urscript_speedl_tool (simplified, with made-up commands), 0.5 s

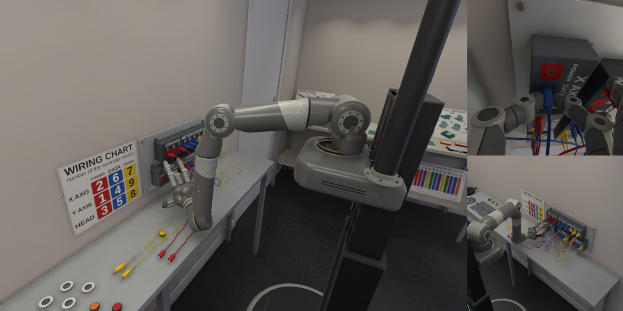R -247 582 994, -56 -14 82, 5 -99 -14, 5, tips 0 -12 173, 30 96 176, 0 16 177, -30 95 176. Base. Camera 1523, 2 41 91, 100 -6 0

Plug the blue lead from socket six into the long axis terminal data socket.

speedl(in_tool([-0.003, -0.001, -0.005, 0.00, 0.00, 0.00]), a=5)
rq_move(238)
set_thumb([0.000, -0.057, 0.029])
set_index([0.000, 0.002, 0.000])
set_middle([0.000, 0.097, 0.056])
set_ring([0.000, 0.000, 0.000])
set_base([0.001, 0.000, 0.000])
